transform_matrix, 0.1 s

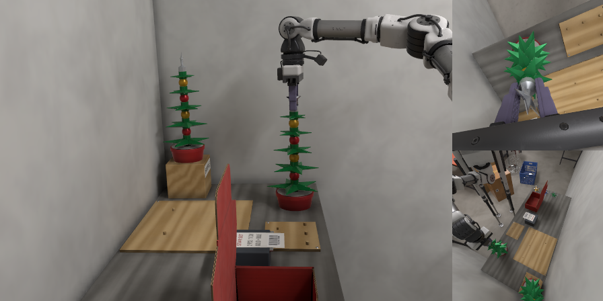R 827 -118 307, -1 0 -100, -55 84 0, 24. Base. Camera -64 919 512, 74 -63 -24, -66 -75 -4
matrix: -0.837 -0.547 -0.007 0.827 -0.547 0.837 0.000 -0.118 0.006 0.004 -1.000 0.307; gripper: 0.024
base: 0.000 0.000 0.000

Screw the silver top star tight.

matrix: -0.842 -0.539 -0.007 0.827 -0.539 0.842 0.001 -0.118 0.005 0.004 -1.000 0.308; gripper: 0.056
